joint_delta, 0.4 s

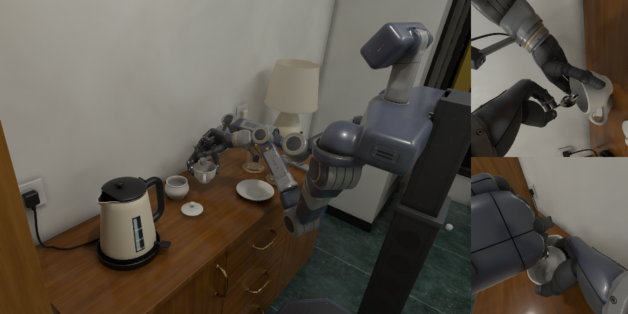R joints -24 67 45 28 18 -86 -27, 583 119 894, -55 53 -65, 70 72 -1, 77, tips 15 1 125, 21 93 126, 4 92 126, -12 90 122, -28 91 109. L joints -43 31 19 97 -58 -66 -30, 586 147 977, 41 80 -44, -91 41 -11, 2, tips 15 -37 125, 24 -54 126, 6 -54 125, -10 -42 57, -22 -42 51. Torso joints 528. Camera -128 932 1529, 51 -72 -47, -79 -61 8

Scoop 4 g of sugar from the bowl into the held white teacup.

R494490502521502493504485t502512501i500489501m500500500r500500500l500501499 L499501499503500497498498t500492497i499504499m500503499r500501500l501501500
